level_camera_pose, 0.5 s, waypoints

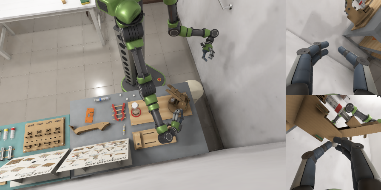R 257 1140 322, 35 0 94, -66 -71 25, 4, tips 0 -12 145, 12 8 146, -12 11 147. L 532 1163 786, -11 -10 -99, -51 86 -3, 24, tips 0 21 146, 12 -20 146, -12 -20 147. Base. Camera 2096, -1 93 37, 100 1 0
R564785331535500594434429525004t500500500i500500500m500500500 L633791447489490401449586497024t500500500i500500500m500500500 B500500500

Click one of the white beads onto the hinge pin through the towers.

R564785331535500594434429525000t500509496i500493497m500493498 L603785400469493405429568518024
